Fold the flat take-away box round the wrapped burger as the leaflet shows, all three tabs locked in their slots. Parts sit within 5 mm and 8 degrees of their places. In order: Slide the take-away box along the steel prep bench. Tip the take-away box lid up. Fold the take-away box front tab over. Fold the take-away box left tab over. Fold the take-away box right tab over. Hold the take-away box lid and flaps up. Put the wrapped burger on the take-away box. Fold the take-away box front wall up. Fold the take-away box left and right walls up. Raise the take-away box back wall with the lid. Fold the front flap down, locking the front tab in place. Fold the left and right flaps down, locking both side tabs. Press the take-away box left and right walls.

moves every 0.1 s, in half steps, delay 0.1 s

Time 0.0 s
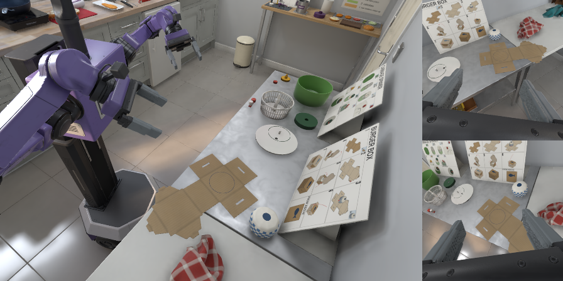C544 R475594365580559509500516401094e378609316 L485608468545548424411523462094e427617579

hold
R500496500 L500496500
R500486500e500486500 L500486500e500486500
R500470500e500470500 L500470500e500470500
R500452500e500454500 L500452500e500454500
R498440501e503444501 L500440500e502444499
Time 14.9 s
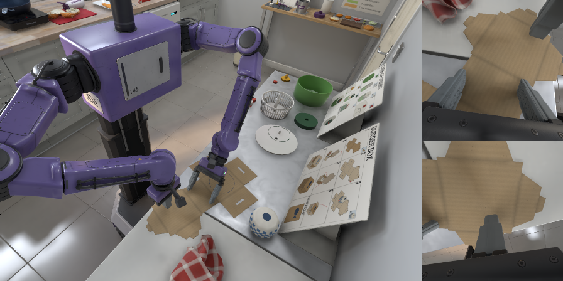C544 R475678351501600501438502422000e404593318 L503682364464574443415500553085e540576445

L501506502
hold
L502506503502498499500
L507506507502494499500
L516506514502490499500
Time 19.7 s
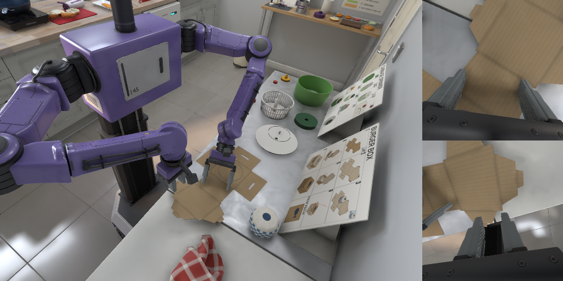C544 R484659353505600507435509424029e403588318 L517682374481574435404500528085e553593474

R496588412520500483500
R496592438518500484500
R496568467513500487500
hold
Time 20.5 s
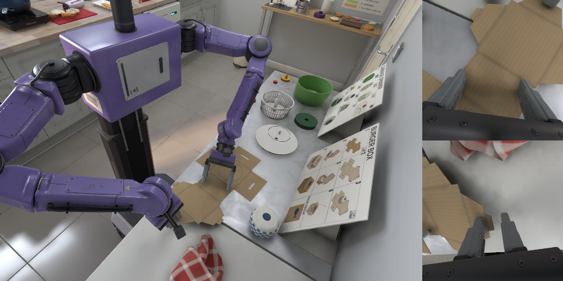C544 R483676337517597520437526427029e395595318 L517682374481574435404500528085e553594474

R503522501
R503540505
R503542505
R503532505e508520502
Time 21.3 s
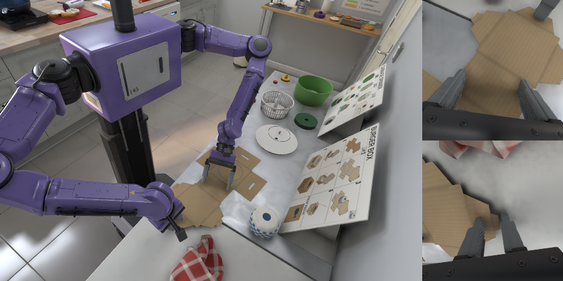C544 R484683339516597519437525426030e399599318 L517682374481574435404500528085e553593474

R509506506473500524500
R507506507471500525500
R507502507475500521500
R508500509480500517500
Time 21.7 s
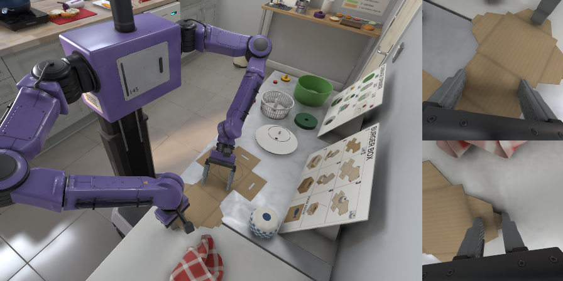C544 R485684339502600503435504424030e410596318 L517682374482574435404500528085e553593474

R507498507484500512500
R507498507489500509500
R509496506498500501500
R509494506507500496500
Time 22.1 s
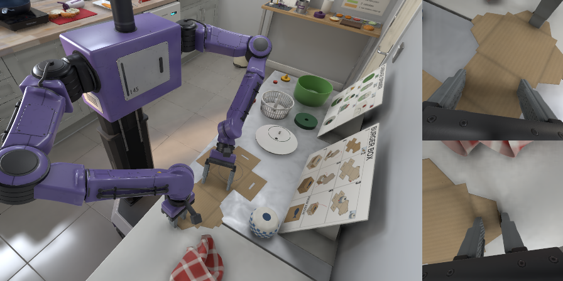C544 R486683341495600494435492425029e416595319 L517682374481574435404500528085e553593474

R510496508511500491500
R509500511509500492500
R509504511507500493500
R508508509507500496500
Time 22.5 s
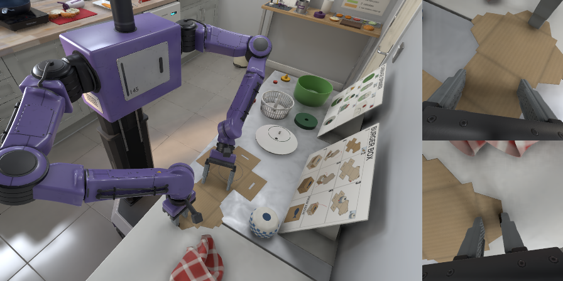C544 R487683342499600499435499424030e414596319 L517682374482574435404500528085e553593474

R506510506
hold
hold
hold
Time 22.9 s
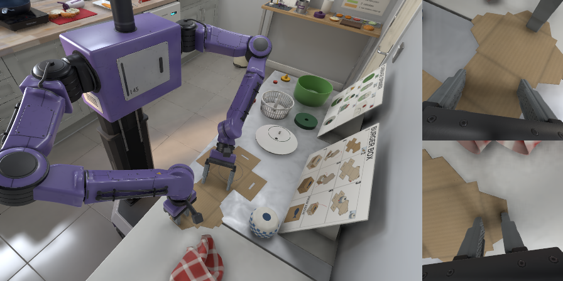C544 R488684343501600501435501424030e414597319 L517682374482574435404500528085e553593474

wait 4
R500490500
R503470501502498499500
R506440498502492499500
R513422499502482499500
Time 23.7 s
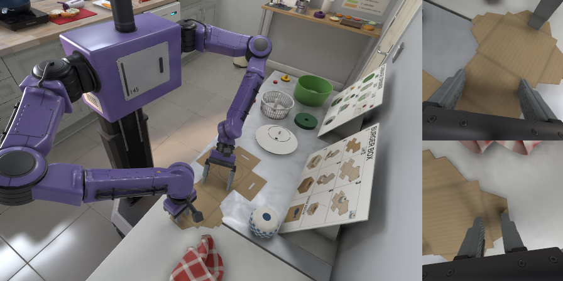C544 R489679343501600501436502423029e413595319 L517682374481574435404500528085e553593474

R528428496504460500500
R543448496506440501500
R552470496508428502500
R554484496508424502500
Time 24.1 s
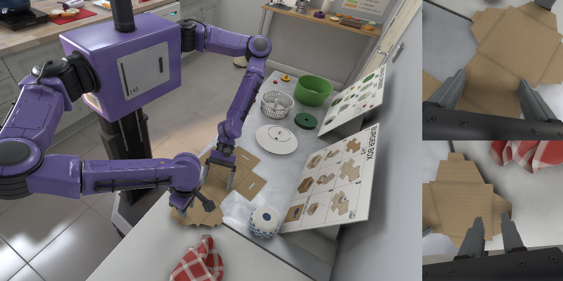C544 R495669343500600504462504408029e417589319 L517682374482574435404500528085e553593474

R554494496510422501500
R554500496510422501500
R553502494510422501500
R553504494509422499500
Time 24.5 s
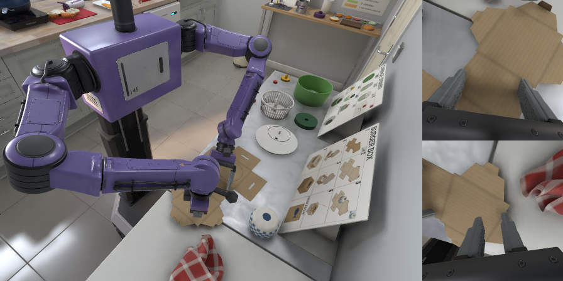C544 R504668343495599510507510401029e428588322 L517682374482574435404500528085e553593474

R553504494509422499500
R553506494509422499500
R553510494510422501500
R552518493511424502500
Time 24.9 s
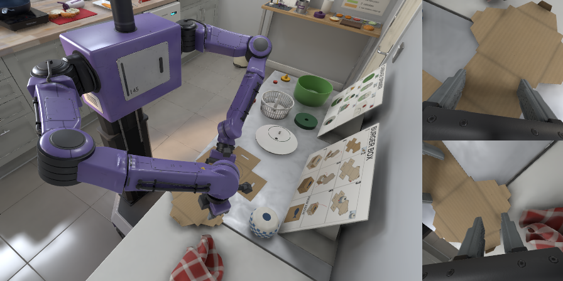C544 R513669342490599512551515416029e439588328 L517682374482574435404500528085e553593474

R544536491514440508500
R532552491516458511500
R519546493513478509500
R510526496
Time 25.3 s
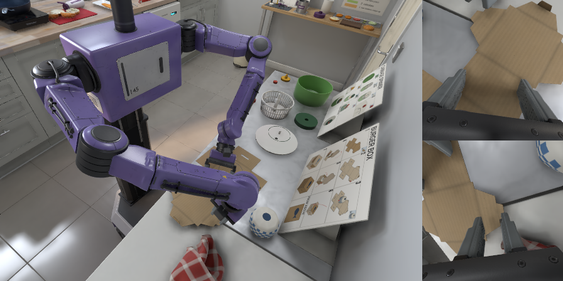C544 R520676340481597517572526436029e451594337 L517682374481574435404500528085e553594474

hold
hold
hold
R499518498
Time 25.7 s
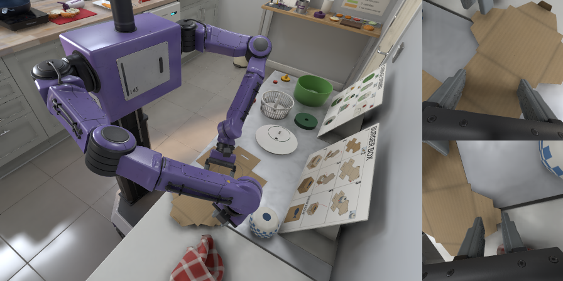C544 R520677340480597517573526437029e452595337 L517682374482574435404500528085e553593474

R500534500
R498538501
R497530502
R493516504
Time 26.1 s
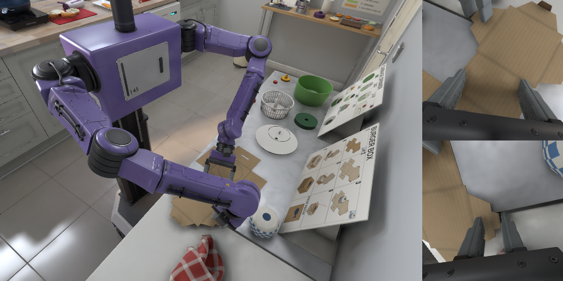C544 R520682341480597517573526437029e453598338 L517682374481574435404500528085e553593474

R490508506499498498500
R492504505491498489500
R492506505483500480500
R492508505477500475500
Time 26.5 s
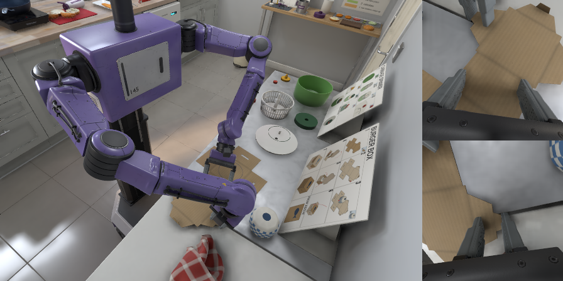C544 R519683341486598512575518436030e449597335 L517682374481574435404500528085e553593474

R493506507477500472500e449492461
R494502509479500475500e460492471
R496500509484500479500
R495498510488500484500
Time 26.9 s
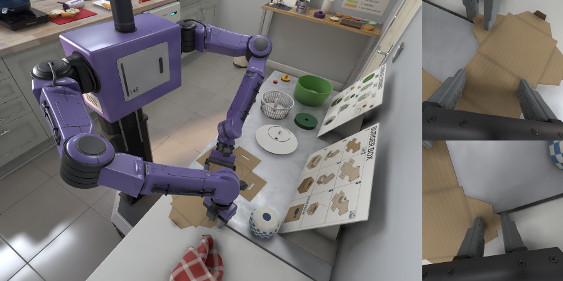C544 R518684342502600498575497434030e441595329 L517682375481574435404500528085e553593474

R493498512494498490500
R490498511502498499500
R490498511507498507500
R491498508509500511500
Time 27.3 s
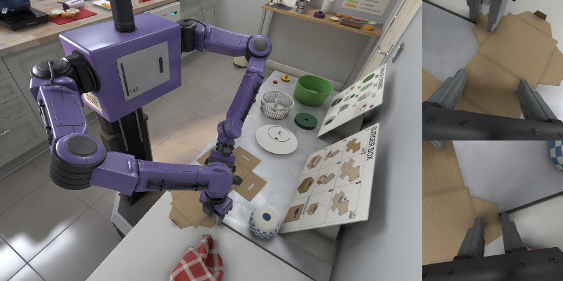C544 R516683343505600496576494435029e439594328 L517682375481574435404500528085e553593474

R491500508509500511500
R489504509507500507500
R489508509506500506500
R493510504
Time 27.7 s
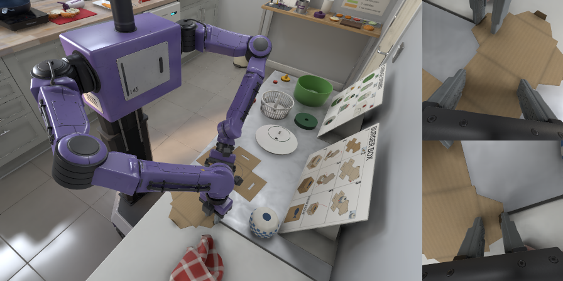C544 R515683345500600500576500435029e440594328 L517682375481574435404500528085e553593474

R498508501
hold
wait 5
R500488500
R498470501
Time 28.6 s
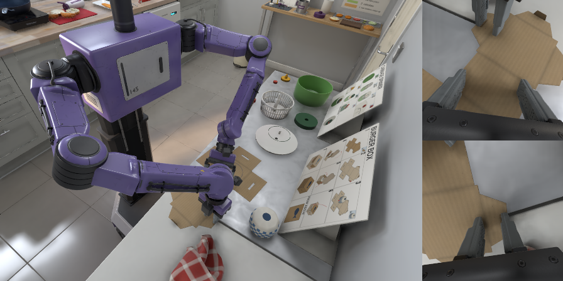C544 R514684345499600501576501435029e440594328 L517682375481574435404500528085e553593474

R488440503
R471422511497500499500
R436426526494500494500
R404448547491500489500
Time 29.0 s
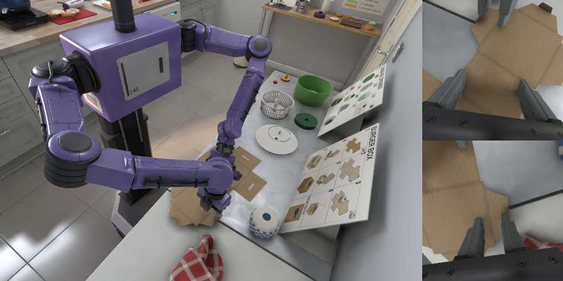C544 R511673347500600500576500435029e434587325 L517682374481574435404500528085e553593474

R388474569490500488500
R388492588490500488500e438488480
R400502604488500489500e464498488
R409514607487500487500
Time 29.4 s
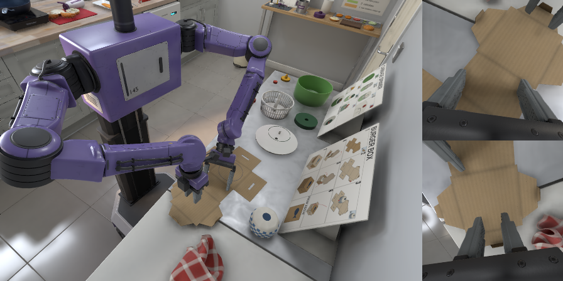C544 R493669359508599494576490435029e422583321 L517682374481574435404500528085e553593474

R433536588485500484500
R455556559485500481500
R477548531489500486500
hold
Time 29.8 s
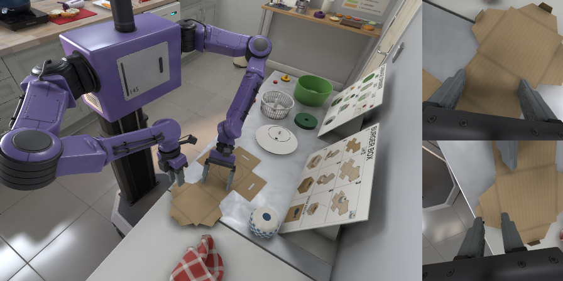C544 R481675373518597484574476437029e426587321 L517682374481574435404500528085e553593474

hold
hold
hold
hold
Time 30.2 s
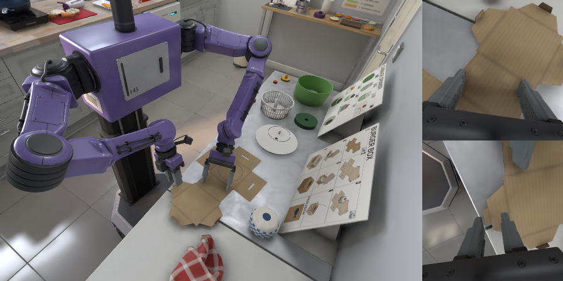C544 R481677374519597483573474437029e426587322 L517682374481574435404500528085e553593474

hold
R501502497
hold
hold
R502500499
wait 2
R501518502500502500500
R501534502500504500500
R501538502
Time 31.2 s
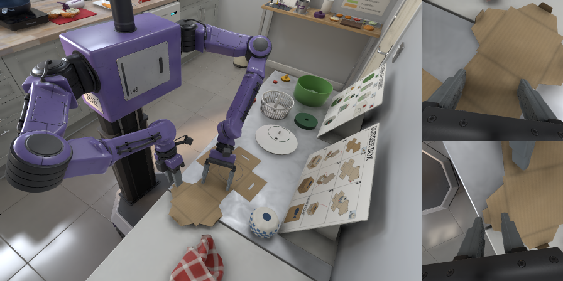C544 R481678374519597483573474437029e427589322 L517682374481574435404500528085e553593474

R503528498
R507516496
R509508492503500501500
R509504492509500511500
